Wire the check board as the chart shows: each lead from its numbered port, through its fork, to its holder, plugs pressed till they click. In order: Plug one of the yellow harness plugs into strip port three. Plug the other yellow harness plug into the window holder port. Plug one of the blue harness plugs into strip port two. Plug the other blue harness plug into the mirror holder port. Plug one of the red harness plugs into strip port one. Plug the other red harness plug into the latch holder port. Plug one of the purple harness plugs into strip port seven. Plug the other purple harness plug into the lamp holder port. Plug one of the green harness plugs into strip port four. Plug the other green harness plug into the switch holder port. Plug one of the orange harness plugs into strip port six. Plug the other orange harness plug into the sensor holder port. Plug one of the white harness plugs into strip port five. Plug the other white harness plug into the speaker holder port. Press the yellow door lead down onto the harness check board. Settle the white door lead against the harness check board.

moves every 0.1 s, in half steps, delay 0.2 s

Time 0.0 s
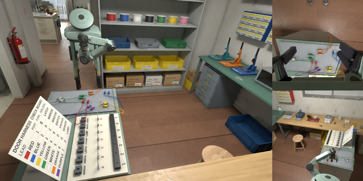C533 R392656588500600500596500529120e442627656

hold
R500496500
R500484500e500484500
R500468500e500466500
R500454500e500454500
R500446500e498452499
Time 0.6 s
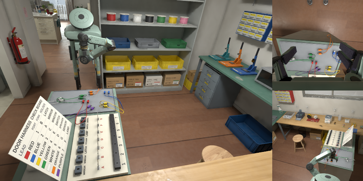C533 R392652588500600500596500529120e442624656

R500448500e498454499
R500450500e498454499
R500458500e500456500
R500456500e500456500
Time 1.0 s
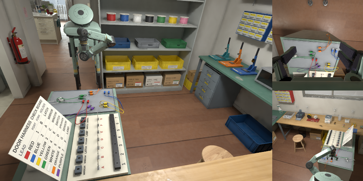C533 R392642588500600500596500529120e441614656

R500460500e500458500
R500460500e500460500
R500466500e502462501
R500476500e503468502
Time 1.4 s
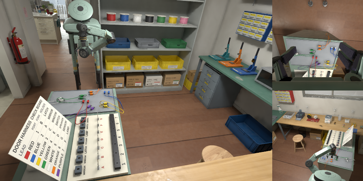C533 R392633588500600500596500529120e441605656

hold
hold
R500500500
hold
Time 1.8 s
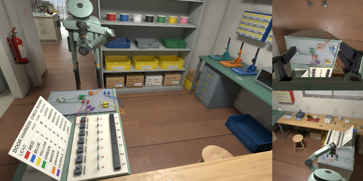C533 R392630588500600500596500529120e442601656

hold
hold
B501502500
B501504499
B502507499
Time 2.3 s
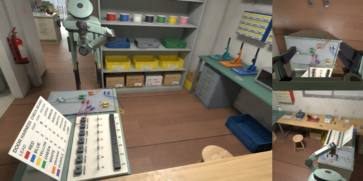C533 R392630588500600500596500529120e442601656

B503510498
B504513498
B504516497
B505519497
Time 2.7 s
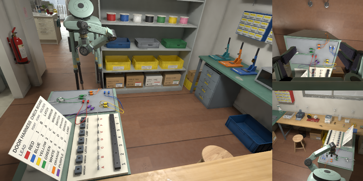C533 R395630588500600500596500529120e446601656

B506521496
B507523496
B508525495
B509528495
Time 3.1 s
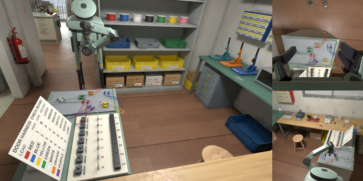C533 R402630588500600500596500528120e454601655

B509530495
B509532495
B510534494
B511536493
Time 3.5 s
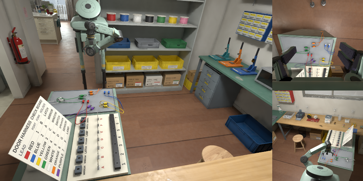C533 R412630587500600500596500527120e466601653

B511538493
B512540493
B512541493
B512542493
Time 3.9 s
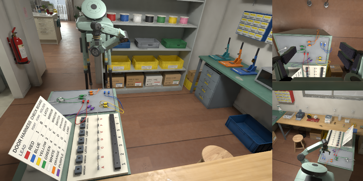C533 R426630586500600500597500525120e481601651

B513544492
B513544492
B514545492
B514545492
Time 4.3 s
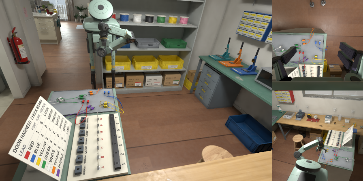C533 R442630584500600500597500522120e499601648

B514546492
B514548492
B514547492
B514547491
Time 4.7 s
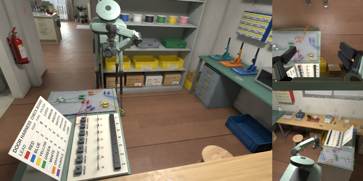C533 R459630582500600500598500520120e517601644

B514546491
B514546492
B514547492
B513546492
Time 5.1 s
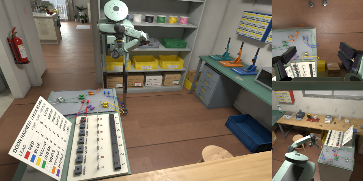C533 R476630579500600500598500518120e536601640

B513545492
B513544492
B513542493
B512541493
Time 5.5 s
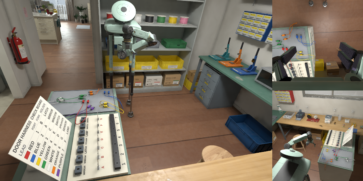C533 R492630576500600500599500515120e553601636

B512539493
B511538493
B511536493
B510534494
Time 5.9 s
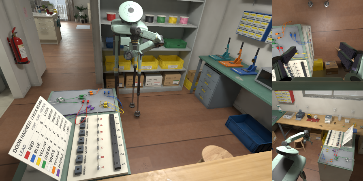C533 R507630573500600500599500513120e569601632

B510533494
B509531495
B508528495
B508526496
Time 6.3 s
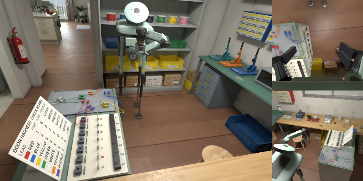C533 R519630571500600500599500511120e582601628

B507524496
B506521496
B505518496
B505516497
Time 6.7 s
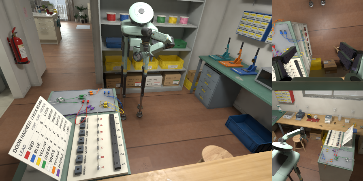C533 R529630568500600500599500510120e592601625

B504513498
B503510498
B502507499
B501505499
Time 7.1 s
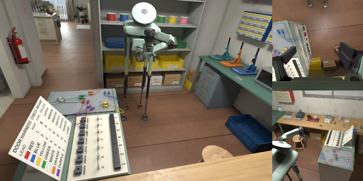C533 R534630567500600500600500509120e597601623

hold
B503501499
B509502499
B516504498
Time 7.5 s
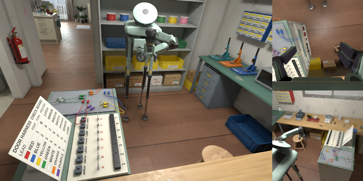C533 R535630567500600500600500509120e598601623

B523506496
B529508495
B534510494
B540511493
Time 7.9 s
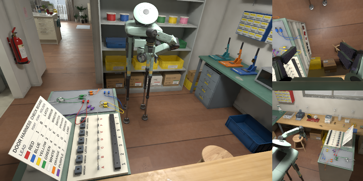C533 R536629560500600500600500508120e600601613

B546512491
B550513491
B555515490
B558516490
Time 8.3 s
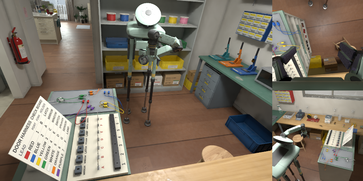C533 R539629542500600500600500506120e604601593

B563516488
B566517488
B568518488
B571519487
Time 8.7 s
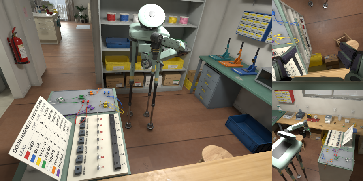C533 R543630517500600500600500503120e610601565

B572519487
B573519487
B572519487
B571518487
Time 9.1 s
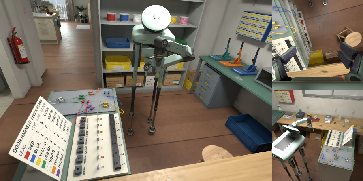C533 R546630487500600500600500499120e615601532

B572519487
B570518488
B567518488
B565517488
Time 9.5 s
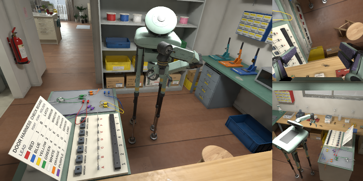C533 R548630456500600500600500495120e618601500

B562517488
B557515490
B553514491
B548513491
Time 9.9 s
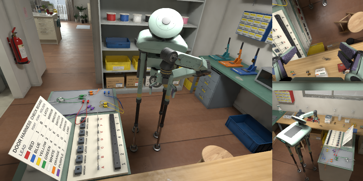C533 R549630429500600500600500492120e620601471

B543512492
B538510493
B532508495
B525506495
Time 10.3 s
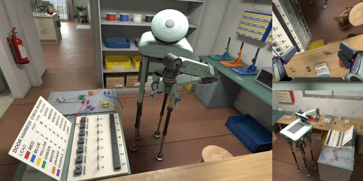C533 R549630410500600500599500489120e621601451

B518505497
B512504498
B506502499
hold
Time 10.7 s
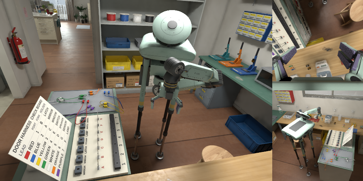C533 R548630400500600500599500488120e621601442

hold
hold
hold
hold
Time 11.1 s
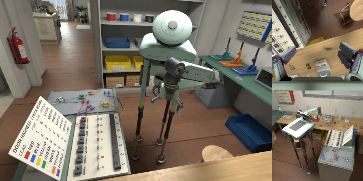C533 R548630400500600500599500488120e621601441

hold
R496500505500496500484
R491500511497492500463
R486500514497490500500e500496503
R485500516497490500460e500502497
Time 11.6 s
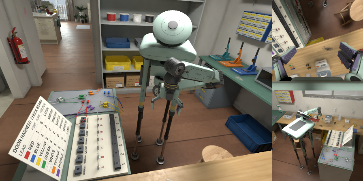C533 R548630400500600500599500490117e621600442

R484502518497488500460e499498502
R483504522497486500460e498492506
R479506527497484500460e497498498
R474508530497480500460e495508483
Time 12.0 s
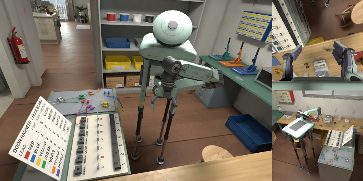C533 R544630404500600497600500499084e621599442

R462516541498474499460e490512471
R452524554500468500460e483504474
R440536570502462501500e474508462
R431544581502456501500e463508450
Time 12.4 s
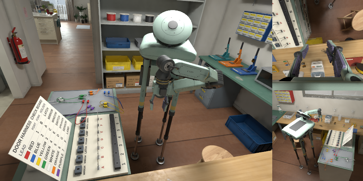C533 R538632411501600495599500515048e619601438

R426550587503454502500e448512436
R424550590503452502500e433516427
R424550590502452501500e414516422
R423550587498452499500e394508424
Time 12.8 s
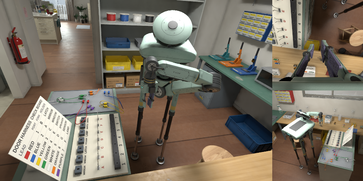C533 R523642429502600496589500545022e608602426

R423550587495452496500e371500431
R426550587493452492500e349494442
R425550588492450488500e325494456
R424550590491450485500e309500474
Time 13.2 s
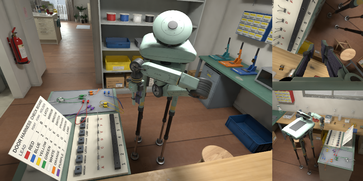C533 R508653447506600495568500573022e581602412

R424548590491450480500e297518489
R425548588490450477500e293540504
R424550590491450473500e300566518
R424550590494450469500e327560539
